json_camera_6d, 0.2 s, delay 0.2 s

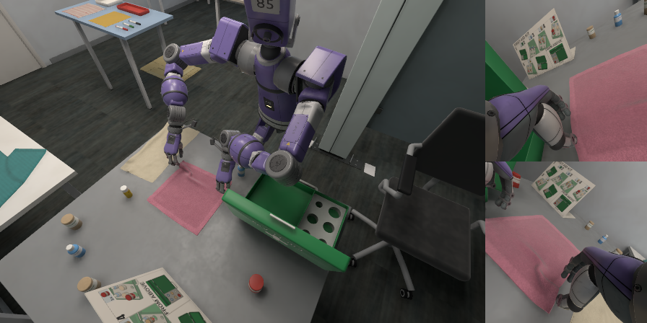R -310 -11 1069, -1 61 79, -28 76 -59, 32, tips 15 24 124, 23 71 125, 6 71 125, -10 40 66. L -86 104 983, -1 61 79, 21 -77 60, 36, tips 15 -22 125, 23 -73 126, 6 -73 126, -10 -40 66. Base. Camera 1648, 1 -61 -79
{"right": {"position": [-0.310, -0.011, 1.069], "rotation": [0.959, 0.227, -0.168, -0.282, 0.756, -0.591], "gripper": 0.032, "thumb": [0.015, 0.024, 0.124], "index": [0.023, 0.071, 0.125], "middle": [0.006, 0.071, 0.125], "ring": [-0.010, 0.040, 0.066]}, "left": {"position": [-0.086, 0.104, 0.983], "rotation": [-0.978, -0.172, 0.120, 0.209, -0.772, 0.600], "gripper": 0.036, "thumb": [0.015, -0.022, 0.125], "index": [0.023, -0.073, 0.126], "middle": [0.006, -0.073, 0.126], "ring": [-0.010, -0.040, 0.066]}, "base": [0.000, 0.000, 0.000]}

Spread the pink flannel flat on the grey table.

{"right": {"position": [-0.309, -0.007, 1.074], "rotation": [0.959, 0.226, -0.168, -0.282, 0.756, -0.591], "gripper": 0.029, "thumb": [0.015, 0.027, 0.124], "index": [0.023, 0.066, 0.125], "middle": [0.006, 0.067, 0.125], "ring": [-0.010, 0.040, 0.066]}, "left": {"position": [-0.086, 0.104, 0.983], "rotation": [-0.978, -0.171, 0.121, 0.210, -0.772, 0.600], "gripper": 0.039, "thumb": [0.015, -0.019, 0.125], "index": [0.023, -0.074, 0.125], "middle": [0.006, -0.074, 0.126], "ring": [-0.010, -0.040, 0.066]}, "base": [0.000, 0.000, 0.000]}
